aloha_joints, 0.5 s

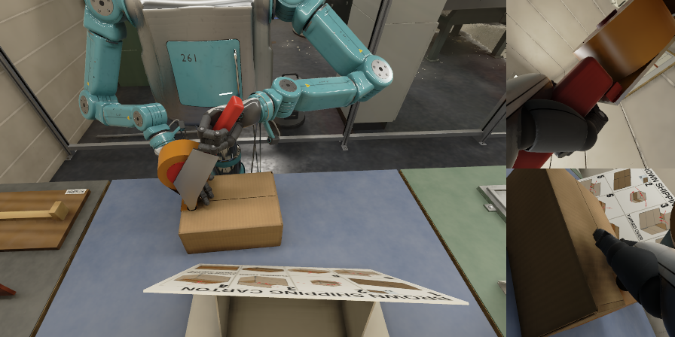R joints 14 29 -48 124 8 -60 13, 385 -56 77, 26 2 -97, 70 69 21, 26, tips 55 104 75, 27 138 102, 4 151 105. L joints 44 47 -61 125 -18 -18 -10, 499 51 322, 97 -22 -2, 22 96 -15, 0, tips 36 -72 97, 20 -36 76, 6 -36 75. Torso joints 380. Base. Camera 839 125 616, -70 0 -71, 2 100 -2
[0.772, 0.815, -1.062, 2.180, -0.307, -0.312, -0.166, 0.00, 0.036, -0.072, 0.097, 0.020, -0.036, 0.076, 0.006, -0.036, 0.075, 0.247, 0.503, -0.835, 2.158, 0.139, -1.055, 0.225, 0.27, 0.055, 0.104, 0.075, 0.027, 0.138, 0.102, 0.004, 0.151, 0.105, 0.380, 0.000, 0.000, 0.000]

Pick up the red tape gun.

[0.792, 0.826, -1.086, 2.177, -0.295, -0.316, -0.179, 0.00, 0.034, -0.086, 0.084, 0.020, -0.034, 0.071, 0.005, -0.037, 0.068, 0.221, 0.467, -0.919, 2.234, 0.092, -1.120, 0.193, 0.30, 0.055, 0.104, 0.075, 0.026, 0.143, 0.097, 0.004, 0.153, 0.103, 0.380, 0.000, 0.000, 0.000]
